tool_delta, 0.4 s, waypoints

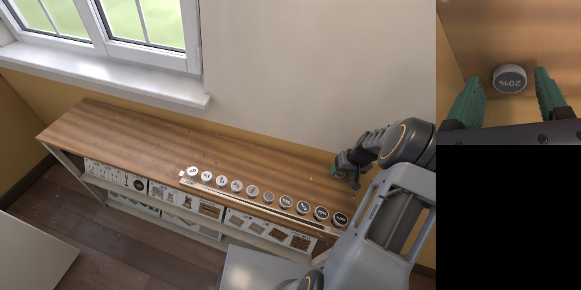R 479 686 434, 2 99 12, -98 0 18, 58. Base. Camera 718, 0 77 64, 100 0 0

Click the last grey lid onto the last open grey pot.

R501500517
